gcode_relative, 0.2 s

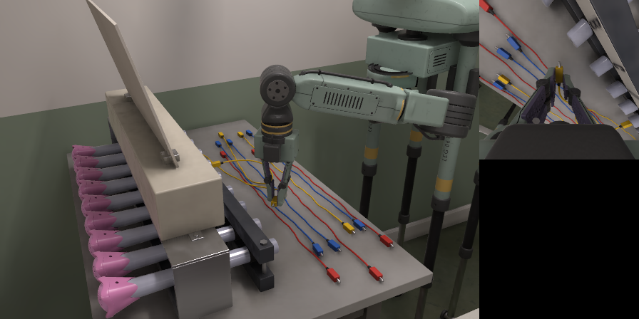R 722 115 96, 1 0 -100, 61 -79 0, 12. Base. Camera 1235 771 600, -48 -75 -45, -83 56 -4

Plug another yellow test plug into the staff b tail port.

G91 G1 X-5.5 Y8.5 Z2.3 A-0.1 B-0.1 C-8.4 S0.1
